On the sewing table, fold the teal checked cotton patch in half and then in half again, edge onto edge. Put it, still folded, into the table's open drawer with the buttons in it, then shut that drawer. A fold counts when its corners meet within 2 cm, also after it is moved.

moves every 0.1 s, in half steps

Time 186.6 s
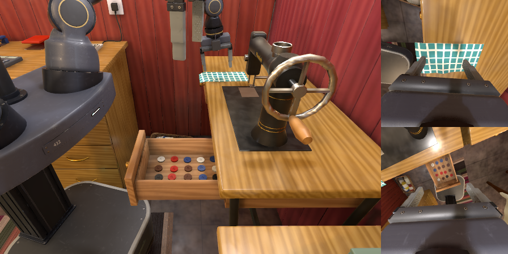C535 R498533356500600500473500404110e429455325 L525586473521598500598479500094e461475464

L449490483499500434466
L451494485502500436500
L457494490501500442500
L458494489501500442500e434524561
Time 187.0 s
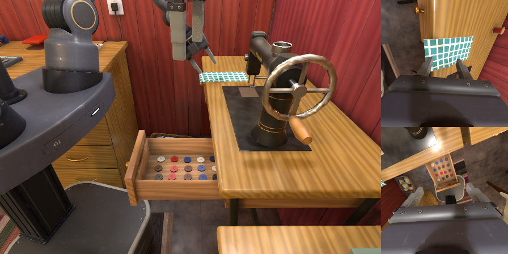C535 R498533356500600500473500404110e429455325 L515585471562579501579438500060e443470473

L454494486500500436500e446546568
L451504483498502431500e453588589
L449522491500500428500e450642610
L456538496500500430500e445680607
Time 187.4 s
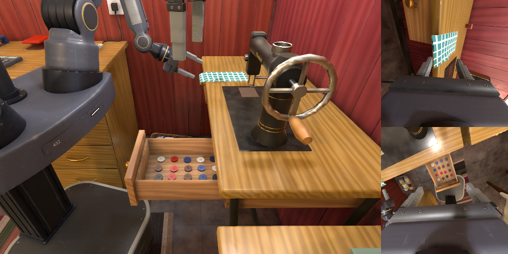C535 R498533356500600500473500404110e429455325 L505587468592539501539408500060e432489491

L469544499500500436500
L491540498500500449500
L522524497501500467500
L542512496500500484500
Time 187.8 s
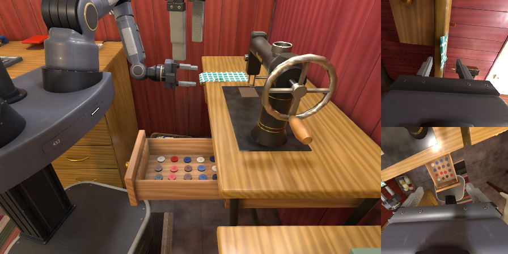C535 R498533356500600500473500404110e429455325 L506593468600507501507400500060e426522502

L545506498500500492500
L533502501499500494500
L515502501
hold
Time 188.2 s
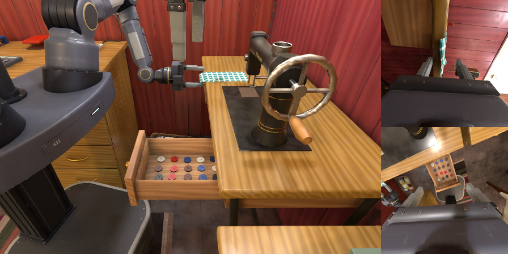C535 R498533356500600500473500404110e429455325 L512594468600503501503400500060e430526502

hold
L498500499502500500460
L498500499502500500460
L500500498500500500460
L500500498500500500460
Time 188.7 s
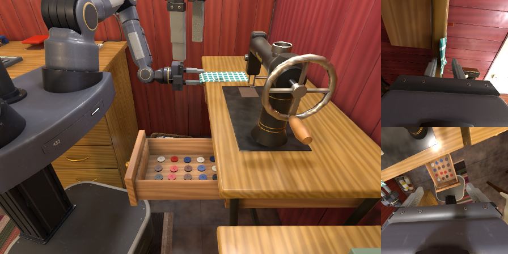C535 R498533356500600500473500404110e429455325 L512594468600503501503400500030e430526502

L498500499500500500463
hold
hold
hold
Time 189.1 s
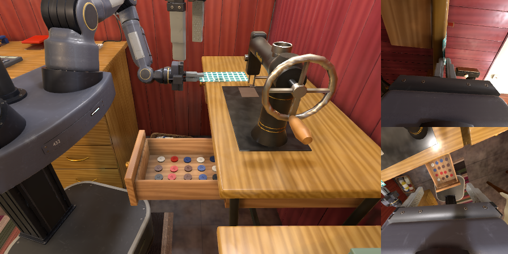C535 R498533356500600500473500404110e429455325 L512594468600504501504400500002e430526502

hold
hold
L500500500500500502500
L502488500500500518500
